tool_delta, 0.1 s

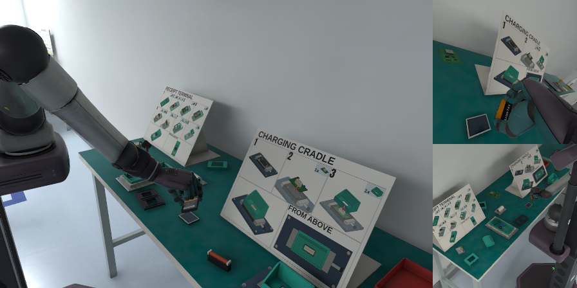R -76 495 800, 30 95 13, 95 -29 -5, 25, tips 15 19 124, 15 74 125, 7 43 66, -10 41 59, -21 40 53. Base. Camera 583, 0 37 93, 100 0 0

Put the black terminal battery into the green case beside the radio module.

R544470487475496511485t501519496i502482496m500500498r500501499l500501499 B500500500
